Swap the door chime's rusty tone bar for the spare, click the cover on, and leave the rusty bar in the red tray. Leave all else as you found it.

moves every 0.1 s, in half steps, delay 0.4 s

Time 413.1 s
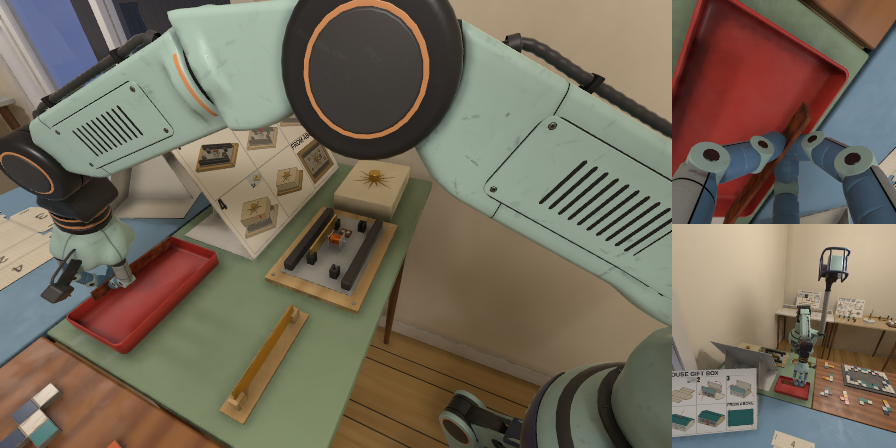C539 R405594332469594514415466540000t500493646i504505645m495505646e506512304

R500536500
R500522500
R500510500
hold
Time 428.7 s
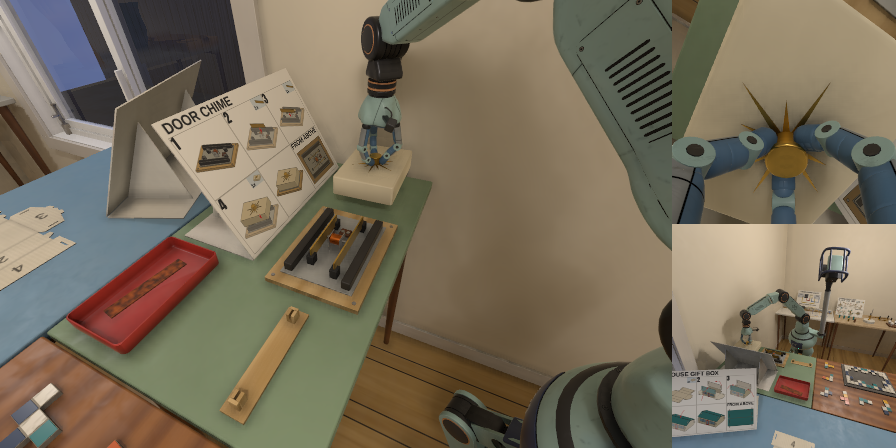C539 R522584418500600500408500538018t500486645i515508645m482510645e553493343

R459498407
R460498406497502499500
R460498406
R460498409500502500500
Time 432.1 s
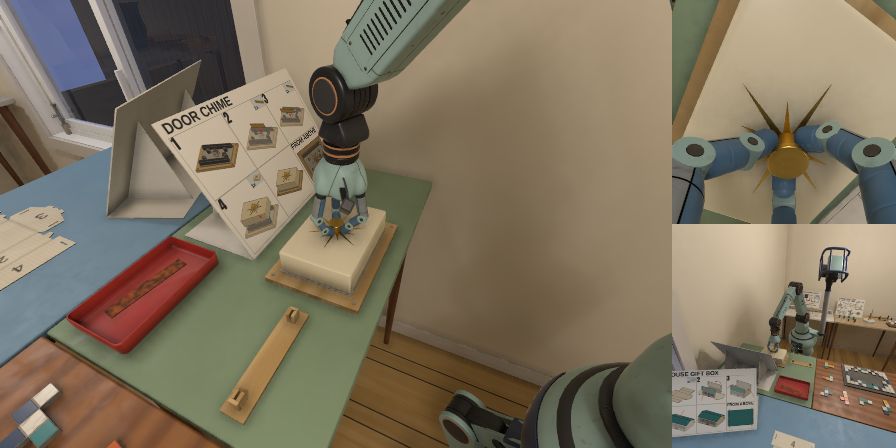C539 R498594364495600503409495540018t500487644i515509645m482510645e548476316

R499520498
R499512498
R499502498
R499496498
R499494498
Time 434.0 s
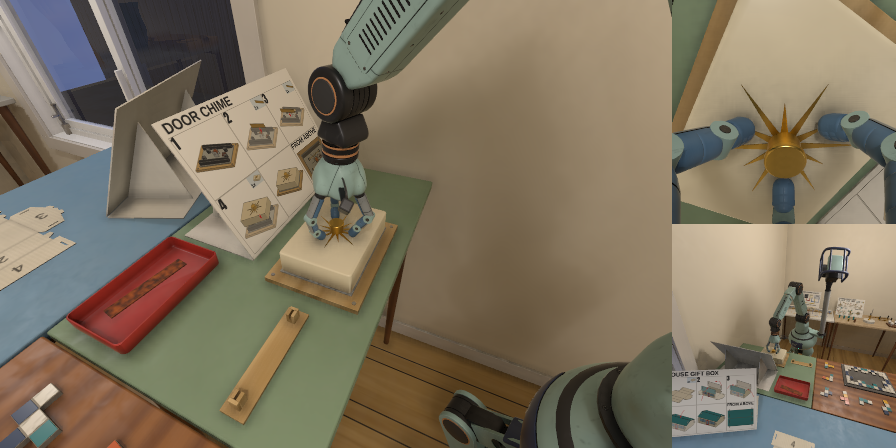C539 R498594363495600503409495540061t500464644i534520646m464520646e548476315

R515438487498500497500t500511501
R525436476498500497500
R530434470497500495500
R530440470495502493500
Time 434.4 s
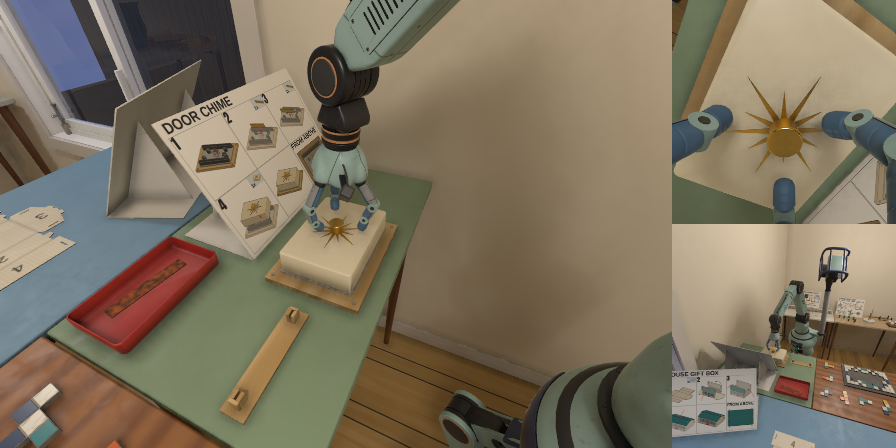C539 R498587363496600503409495540067t500453646i533519647m466520647e551474313

R523454477
R516470484498500497500
R509486492
hold
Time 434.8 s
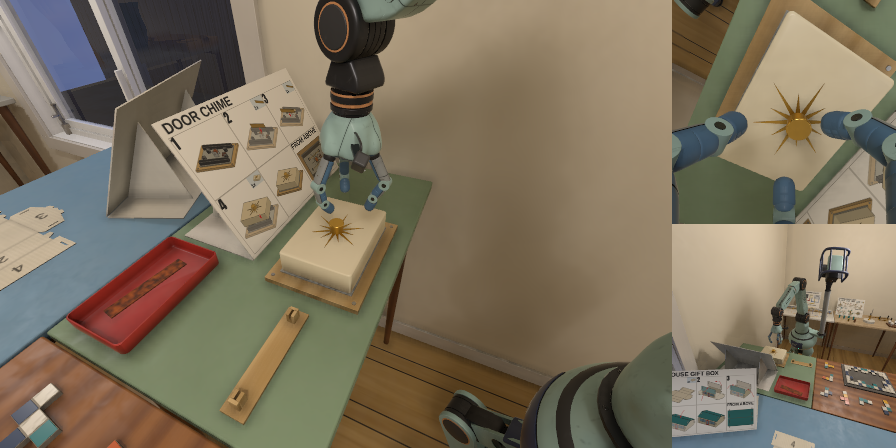C539 R504573358498600501409498541060t500462647i533519647m467519647e558468306

hold
hold
hold
hold
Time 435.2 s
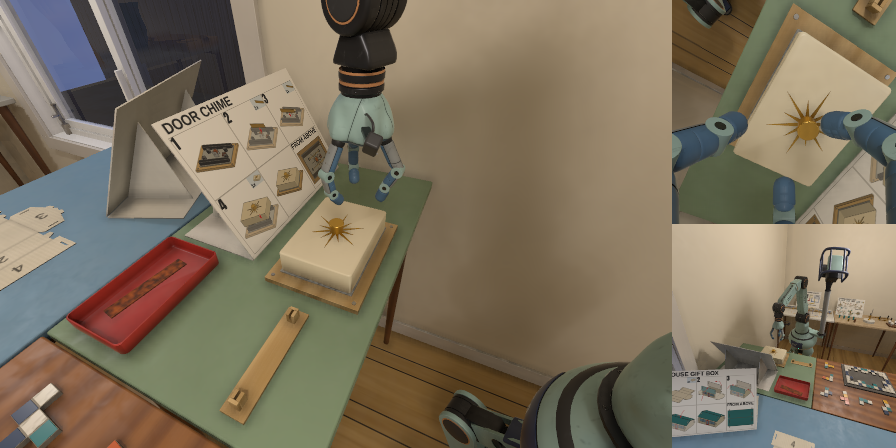C539 R507567355500600500409500541060t500462647i533519647m467519647e563466301

hold
hold
hold
hold
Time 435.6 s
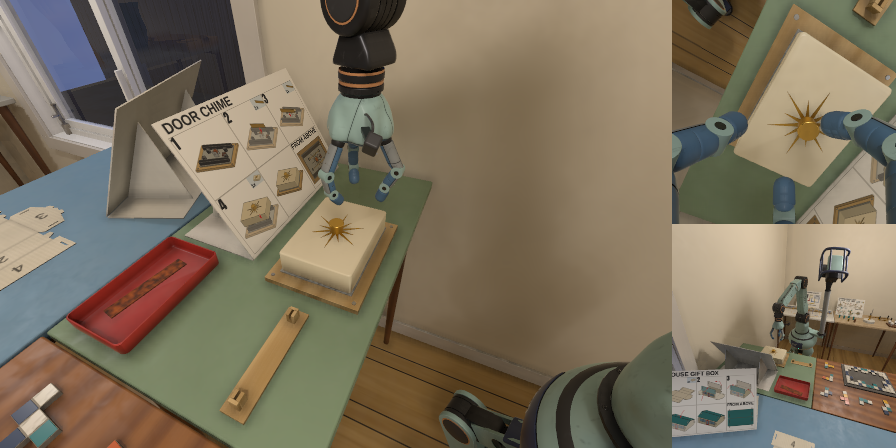C539 R507567355500600500409500541060t500462647i533519647m467519647e563466301

hold
hold
hold
hold
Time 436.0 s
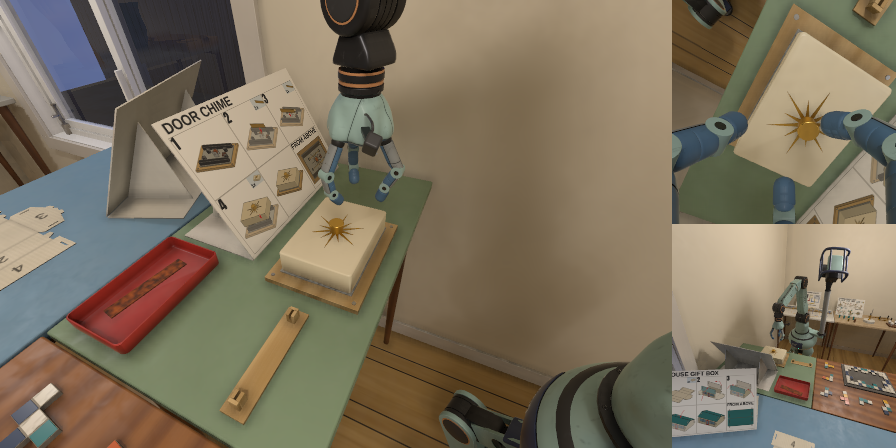C539 R507567355500600500409500541060t500462647i533519647m467519647e563466301

done
